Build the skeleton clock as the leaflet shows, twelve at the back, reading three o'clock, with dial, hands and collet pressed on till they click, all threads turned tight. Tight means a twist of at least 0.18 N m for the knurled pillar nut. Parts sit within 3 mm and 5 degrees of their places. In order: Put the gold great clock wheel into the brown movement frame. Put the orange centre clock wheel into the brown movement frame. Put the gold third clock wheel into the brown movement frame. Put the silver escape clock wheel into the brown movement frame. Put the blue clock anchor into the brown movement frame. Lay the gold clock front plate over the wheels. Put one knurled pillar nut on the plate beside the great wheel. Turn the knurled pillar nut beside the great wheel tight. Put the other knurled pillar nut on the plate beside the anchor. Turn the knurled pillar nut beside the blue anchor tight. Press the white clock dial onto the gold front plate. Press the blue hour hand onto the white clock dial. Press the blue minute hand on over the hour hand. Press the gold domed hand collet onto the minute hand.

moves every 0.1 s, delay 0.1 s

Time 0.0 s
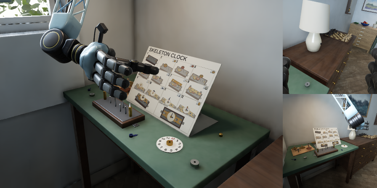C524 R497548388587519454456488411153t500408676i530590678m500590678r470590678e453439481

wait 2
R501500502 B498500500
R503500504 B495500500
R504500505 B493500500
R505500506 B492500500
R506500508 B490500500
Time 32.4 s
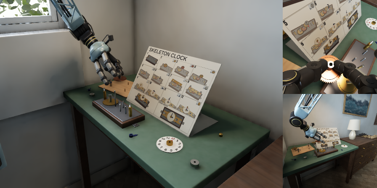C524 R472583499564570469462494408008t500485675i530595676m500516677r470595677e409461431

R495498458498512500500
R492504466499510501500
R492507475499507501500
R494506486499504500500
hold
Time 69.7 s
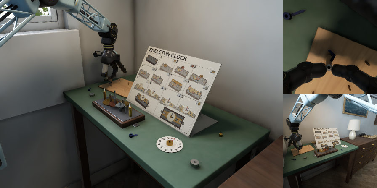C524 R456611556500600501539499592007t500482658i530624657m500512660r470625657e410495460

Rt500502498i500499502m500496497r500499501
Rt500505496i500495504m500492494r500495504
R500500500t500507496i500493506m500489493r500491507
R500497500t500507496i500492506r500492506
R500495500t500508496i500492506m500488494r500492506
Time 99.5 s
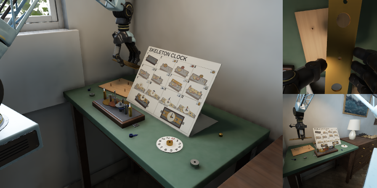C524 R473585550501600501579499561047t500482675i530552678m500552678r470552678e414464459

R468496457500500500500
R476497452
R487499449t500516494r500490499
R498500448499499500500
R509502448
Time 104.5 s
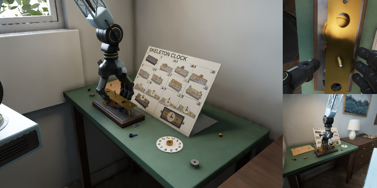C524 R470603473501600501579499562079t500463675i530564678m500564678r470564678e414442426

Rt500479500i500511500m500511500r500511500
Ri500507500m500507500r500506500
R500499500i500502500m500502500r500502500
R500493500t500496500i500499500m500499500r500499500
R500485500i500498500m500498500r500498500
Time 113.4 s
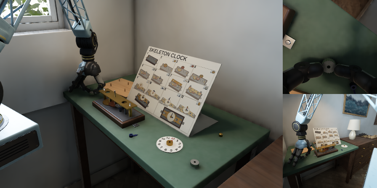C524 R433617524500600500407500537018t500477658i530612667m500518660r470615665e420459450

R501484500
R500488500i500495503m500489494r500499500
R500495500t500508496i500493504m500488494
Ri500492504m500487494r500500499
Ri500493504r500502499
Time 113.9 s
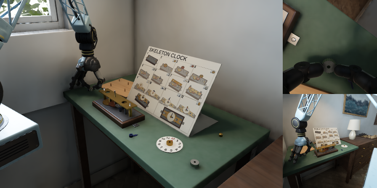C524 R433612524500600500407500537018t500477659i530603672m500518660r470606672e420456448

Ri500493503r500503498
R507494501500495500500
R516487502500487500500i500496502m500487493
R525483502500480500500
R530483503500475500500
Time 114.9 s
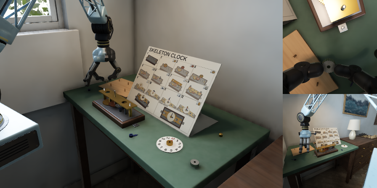C524 R456599524500600500406500467018t500477659i530595676m500517661r470605672e436456437

R509478480500471500500
R500479474500471500500
R496482470500471500500
R494486468499472500500
R493490466499472500500
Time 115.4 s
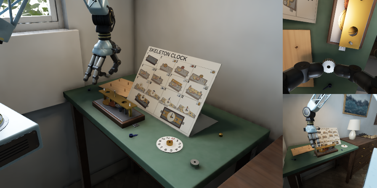C524 R457588510501600501437501422018t500477659i530595676m500517661r470605672e436448421

R495495467499476501500
R497500470500481501500
R499502481500488501500e504496485
R499501492e505500494
Re503501500
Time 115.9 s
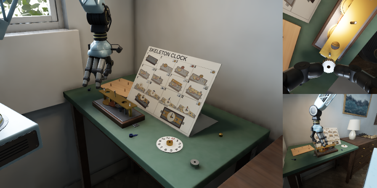C524 R455588498500600501463501407018t500477659i530595676m500517661r470605672e436444411

hold
R500500500
R500507500499500500500e507504502
R500516501e516509505
R500519501e516510506
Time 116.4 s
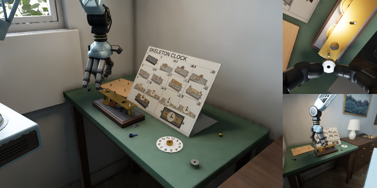C524 R455591498500600500463500407018t500477659i530595676m500517661r470605672e439446413

R499517500e511508507
R499512500e506505506
R499508500e503503504
R500506500e502502503
R500505500e502502503
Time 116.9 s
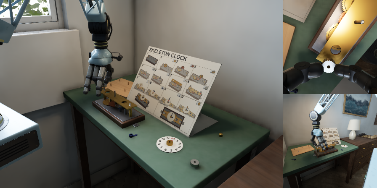C524 R455598498500600499463499407018t500477659i530595676m500517661r470605672e443449415

R500504501e502502503
R500504500e501502502
R500505500e501502502
R500505500e502502503
R500503500e502501502
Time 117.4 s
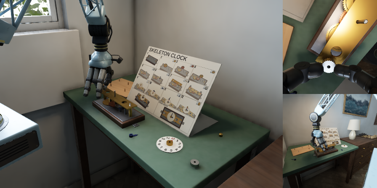C524 R455600498500600500463499407017t500477658i530595676m500517661r470605672e444450417

Rt500508497i500499500m500486492r500503498e501501501
hold
hold
R500502501500520499500
R500502501500541499500
R500501501500549500500
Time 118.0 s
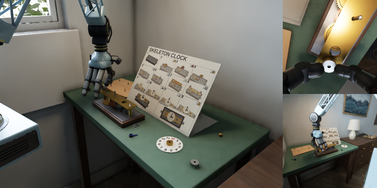C524 R455600498500600500438500422017t500477658i530594676m500518661r470606672e440449418

R500501501500549500500
R500501501500549500500
R500501501500549500500
R501501501500548500500
R501501501500548500500
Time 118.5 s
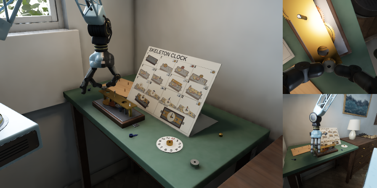C524 R455600499500600500400500501017t500477658i530594676m500518661r470606672e432447423

R501501501500549500500
R501501501500549500500
R501501501500549500500
R501501501500549500500
R501501501500548500500
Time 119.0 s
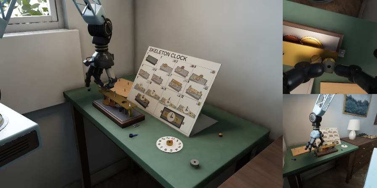C524 R455600499500600500440499580017t500477658i530594676m500518661r470606672e424446427

R501501501500548500500
R501501500500549500500
R501501500500549500500
R501501500500548500500e482501511
R501501500500548500500
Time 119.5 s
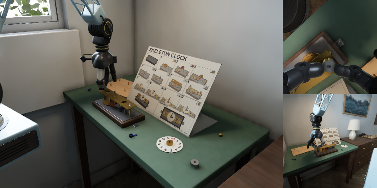C524 R456600499499600500525500597017t500477659i530594676m500518661r470606672e415446432

R500501500500549499500
R500501500500549499500
R500501500500549500500
R500501500500549500500
R500501500500548499500
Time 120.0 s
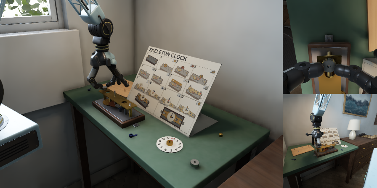C524 R456600498499600500592500539017t500477659i530594676m500517661r470606672e407446436

R499501500500547499500
R499501500500532499500
R500501500500513500500
R500501501500503500500
hold
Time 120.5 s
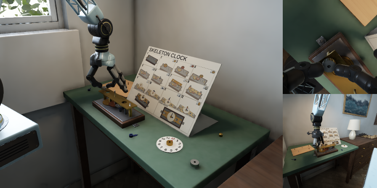C524 R456600498500600500600500493017t500477659i530594676m500518661r470606672e403447439

hold
R500501501500497499500t500506497m500487492r500502499
R500501501500492500500t500503499m500494497r500501499
R500501501500476500500t500499500m500501500r500499500
R500501501500461500500r500499500
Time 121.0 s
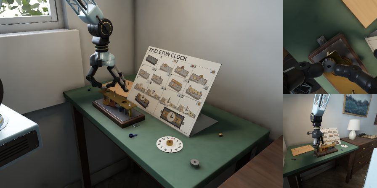C524 R456600498500600500600500509018t500477659i530594676m500518661r470606672e404447438

R500501501500453500500m500501500r500498502
R500501501500452500500t500498500m500501500r500497502
R500500501500452500500t500497500m500503500
R500500500500452500500t500493500i500507497m500508500r500506497
R500500500500452501500t500495500i500516491m500506500r500514490
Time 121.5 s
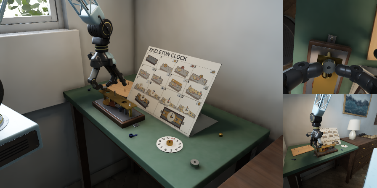C524 R456601499500600500555499584025t500474659i530596676m500522661r470604673e412446434

R500500500500453501500t500498500i500517491r500514490
R500499500500453500500t500501499i500516490r500513490
R499499500500453500500i500514490m500500499r500509492
R499500500500453501500t500501500i500511491r500507494
R500501500500452501500i500508494
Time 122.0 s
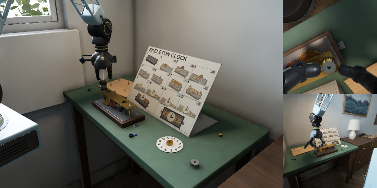C524 R455601499500600500469500595030t500472658i530620661m500525660r470622659e421446429

R500500499500452500500
R500500499500453500500
R500500500500453500500
R501500500500453501500e513502494
R500500499500453501500
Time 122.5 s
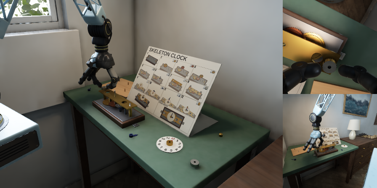C524 R455601499500600500406500535030t500472658i530624657m500525660r470624657e429446425

R500500499500452500500
R500500499500451500500
R500500500500451500500
R500500500500451501500
R500500500500450501500
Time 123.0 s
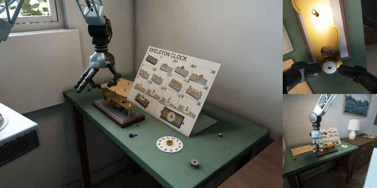C524 R455601499500600499416500446030t500472658i530624657m500525660r470624657e437448420

R501500499500450500500
R500501500500456500500
R500500500500474500500
hold
hold
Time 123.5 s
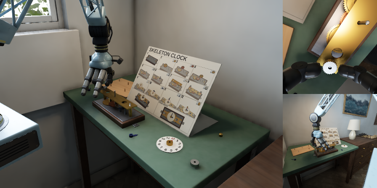C524 R455601498501600500463500407030t500472658i530624657m500525660r470624657e444450417

hold
R500500500500500500500t500502500m500498500
Rt500505500m500495500
hold
Rt500504500m500495500
Rt500503500m500495500
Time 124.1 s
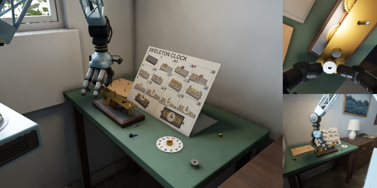C524 R455601498501600500463500407021t500476658i530624657m500521660r470624657e444450417

Rt500503500m500495500
Rt500503500m500501500
Rt500500499m500497499
Rt500503497i500497503m500493496r500495504
Rt500505496i500493506m500488494r500493506
R500500500500505500500t500506496i500493506m500488494r500492506
R500500500500523501500t500507496i500492506m500487494r500492506
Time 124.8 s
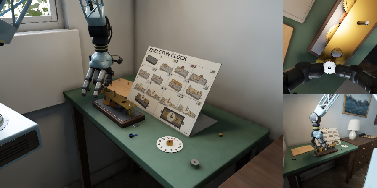C524 R455601498501600500462500408018t500478658i530620661m500519660r470619661e444450417

R500500500501541501500i500492506r500492506
R500500500501549500500i500492506r500492505
R500500501500549499500i500492505r500492505
R500500501500548500500i500493504r500492505
R500500501500548500500i500495503r500492505
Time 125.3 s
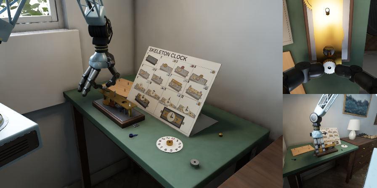C524 R455601498500600500408500461018t500478658i530608670m500519660r470607669e435447421

R500500501500548499500i500494503r500492504
R501500501500548499500i500494503r500492504
R501500501500548500500
R501500501500548500500i500495502r500496502
R501500501500548500500e481498511
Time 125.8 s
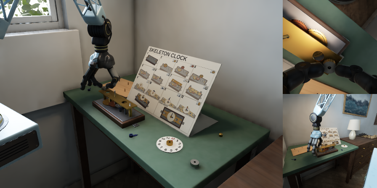C524 R455601499500600501413499549018t500478658i530600674m500519660r470596675e427446426

R501500501500548499500i500495502
R501500501500548499500
R501500500500548500500
R501500500500548500500
R501500500500548500500
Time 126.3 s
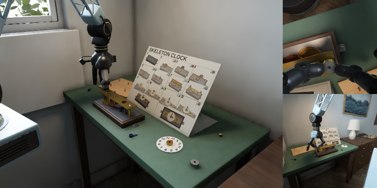C524 R455601499500600501485499599018t500478658i530595676m500518660r470595676e418445431

R501500500500548500500
R501500500500548500500
R501500500499548499500
R500500500499547499500
R500500500500547500500
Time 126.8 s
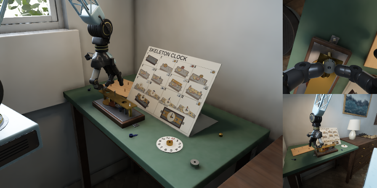C524 R455601499501600500569500573018t500477658i530594676m500518660r470595676e410446435

R500500500500548500500
R500500500500548500500
R500500500500545499500
R500500500500528499500
hold
